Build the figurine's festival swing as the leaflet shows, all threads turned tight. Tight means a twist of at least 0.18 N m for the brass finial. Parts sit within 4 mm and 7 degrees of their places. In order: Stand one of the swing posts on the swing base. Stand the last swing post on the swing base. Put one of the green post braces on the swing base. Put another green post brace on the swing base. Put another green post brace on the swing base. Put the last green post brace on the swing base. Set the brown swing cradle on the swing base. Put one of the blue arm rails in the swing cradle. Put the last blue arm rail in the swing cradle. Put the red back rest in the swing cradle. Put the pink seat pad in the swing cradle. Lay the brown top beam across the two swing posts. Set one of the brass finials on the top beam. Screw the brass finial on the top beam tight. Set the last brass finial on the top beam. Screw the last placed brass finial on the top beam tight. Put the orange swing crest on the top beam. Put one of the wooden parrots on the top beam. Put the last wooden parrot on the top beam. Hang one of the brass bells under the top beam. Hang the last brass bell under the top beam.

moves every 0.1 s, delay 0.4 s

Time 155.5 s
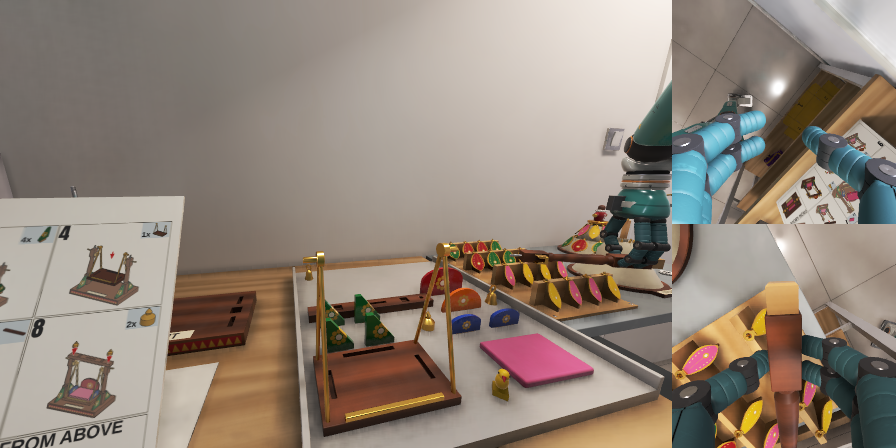C511 R653543364500600500474500404018t500483645i512518646m488518646e605457314 L381492198500600500428500569029t500523645i512477647m488477647e408451126 E454511

B499499485
B500500492
B500499488
B500498476
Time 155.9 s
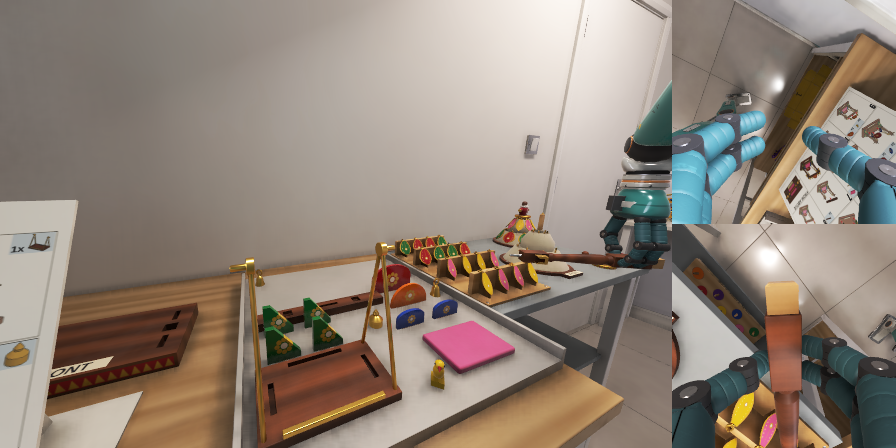C511 R653543364500600500474500404018t500483645i512518646m488518646e607457313 L381492198500600500428500569029t500523645i512477647m488477647e406451128 E454511

B499498462
B499497451
B499496441
B499496433
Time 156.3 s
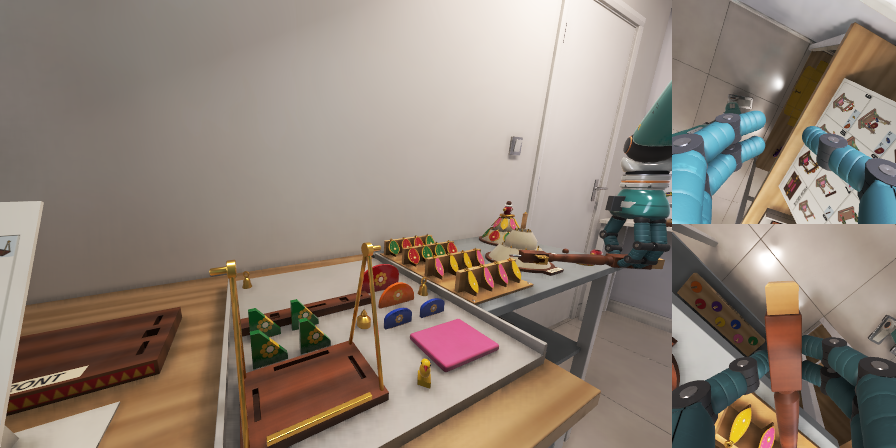C511 R653543364501600500474500404018t500483645i512518646m488518646e608457313 L381492198500600500428500569029t500523645i512477647m488477647e407451128 E454511

B499496427
Rt500523489i500479491 B499495423
B499495423
B499496424
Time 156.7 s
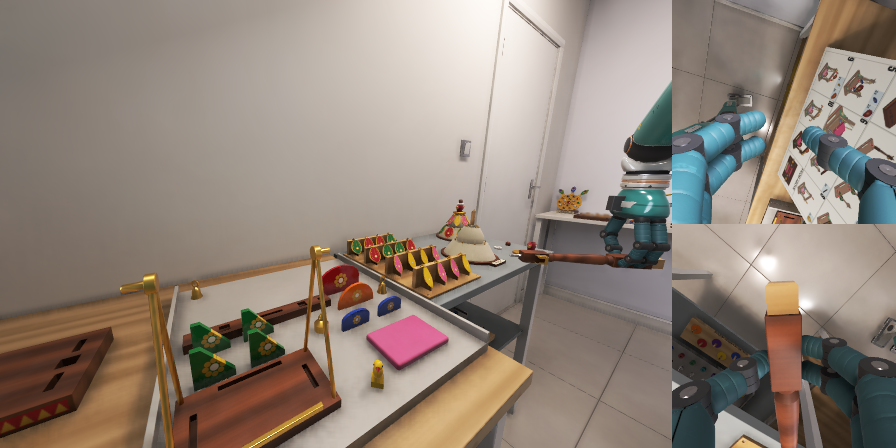C511 R654543364501600500474500404018t500483645i512518646m488518646e606457314 L381492198500600500428500570029t500523645i512477647m488477647e408451126 E454511

B499496428
B499496434
B500496443
B500497453
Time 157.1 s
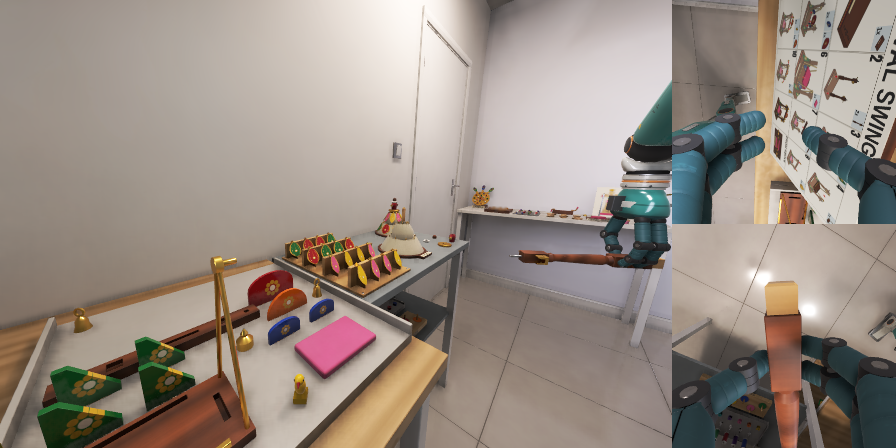C511 R653543364500600500474500404018t500483645i512518646m488518646e605457314 L381492198500600500428500570029t500523645i512477647m488477647e408451126 E454511

B500498464
B499499477
B500499490
hold
